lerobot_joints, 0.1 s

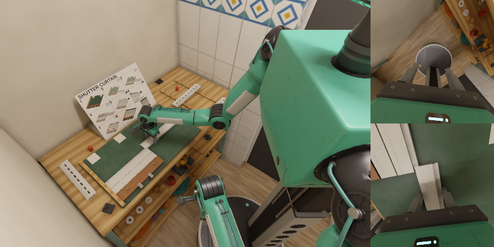R joints 19 7 8 65 4 -85 119, 576 -372 22, -1 0 -100, 77 -64 -1, 49. L joints 18 29 -67 123 28 -102 73, 303 81 167, 0 0 -100, 0 -100 0, 74. Torso joints 945. Base. Camera 377 347 980, 0 -66 -75, -100 0 0
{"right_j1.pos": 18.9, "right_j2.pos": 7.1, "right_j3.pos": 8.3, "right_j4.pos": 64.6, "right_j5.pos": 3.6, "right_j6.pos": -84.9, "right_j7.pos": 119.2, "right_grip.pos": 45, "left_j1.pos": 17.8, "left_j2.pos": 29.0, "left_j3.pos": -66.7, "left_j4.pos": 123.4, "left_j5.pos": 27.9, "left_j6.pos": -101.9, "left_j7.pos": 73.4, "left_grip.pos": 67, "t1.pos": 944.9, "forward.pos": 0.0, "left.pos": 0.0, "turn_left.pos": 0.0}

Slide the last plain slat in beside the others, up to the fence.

{"right_j1.pos": 19.1, "right_j2.pos": 6.9, "right_j3.pos": 8.1, "right_j4.pos": 64.1, "right_j5.pos": 3.3, "right_j6.pos": -84.6, "right_j7.pos": 119.5, "right_grip.pos": 36, "left_j1.pos": 17.8, "left_j2.pos": 29.0, "left_j3.pos": -66.7, "left_j4.pos": 123.4, "left_j5.pos": 28.0, "left_j6.pos": -101.9, "left_j7.pos": 73.3, "left_grip.pos": 67, "t1.pos": 944.8, "forward.pos": 0.0, "left.pos": 0.1, "turn_left.pos": 0.0}
